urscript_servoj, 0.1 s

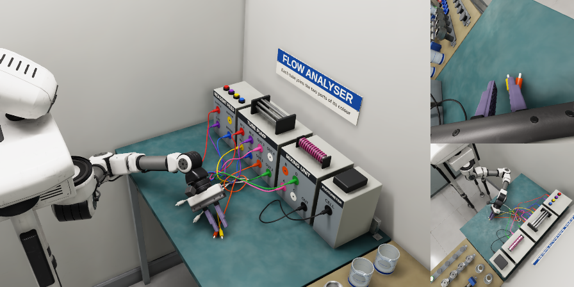R joints -69 66 83 129 82 65 66, 626 -143 34, 7 -77 -63, -84 30 -46, 21. Torso joints 573. Base. Camera 150 -954 1028, 40 71 -58, 87 -49 0
servoj([-1.1985, 1.1460, 1.4504, 2.2561, 1.4233, 1.1358, 1.1501])
rq_move(207)
set_torso([0.573])
set_base([0.000, 0.000, 0.0000])

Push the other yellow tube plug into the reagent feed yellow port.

servoj([-1.1249, 1.2044, 1.4466, 2.1733, 1.3199, 1.2190, 1.0531])
rq_move(206)
set_base([0.000, 0.000, -0.0001])
